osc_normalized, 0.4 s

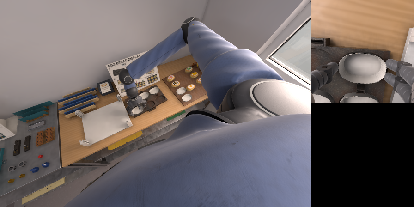R 541 -121 39, 0 0 -100, -2 100 0, 94, tips 0 -60 176, 15 57 178, -15 57 178. Base. Head -31 60. Camera 115 -40 858, 43 -25 -87, -51 -86 0

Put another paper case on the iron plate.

[0.000, 0.000, 0.000, 0.000, 0.000, 0.000, -0.31, 0.000, -0.009, 0.000, 0.000, 0.014, 0.000, 0.000, 0.014, 0.000, 0.000, 0.000, 0.000, 0.000, 0.000]
